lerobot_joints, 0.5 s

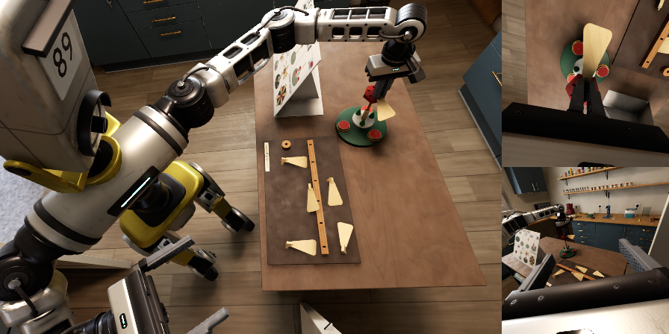R joints 38 33 -15 144 -102 60 -2, 332 -23 412, 32 94 -7, 94 -31 15, 110. L joints 91 86 -85 67 -92 95 -68, 360 632 204, 3 0 -100, -75 -66 -2, 7. Torso joints 476. Base. Camera 440 45 793, -37 27 -89, 78 61 -14
{"right_j1.pos": 37.7, "right_j2.pos": 32.5, "right_j3.pos": -14.8, "right_j4.pos": 143.7, "right_j5.pos": -102.1, "right_j6.pos": 60.0, "right_j7.pos": -1.8, "right_grip.pos": 100, "left_j1.pos": 91.4, "left_j2.pos": 86.0, "left_j3.pos": -84.7, "left_j4.pos": 66.7, "left_j5.pos": -92.1, "left_j6.pos": 94.6, "left_j7.pos": -67.9, "left_grip.pos": 6, "t1.pos": 476.0, "forward.pos": 0.0, "left.pos": 0.0, "turn_left.pos": 0.0}

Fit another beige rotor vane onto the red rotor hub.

{"right_j1.pos": 37.7, "right_j2.pos": 32.5, "right_j3.pos": -14.8, "right_j4.pos": 143.7, "right_j5.pos": -102.1, "right_j6.pos": 60.0, "right_j7.pos": -1.8, "right_grip.pos": 100, "left_j1.pos": 92.5, "left_j2.pos": 85.8, "left_j3.pos": -83.7, "left_j4.pos": 66.5, "left_j5.pos": -92.9, "left_j6.pos": 96.6, "left_j7.pos": -68.0, "left_grip.pos": 42, "t1.pos": 476.0, "forward.pos": 0.0, "left.pos": 0.0, "turn_left.pos": 0.0}
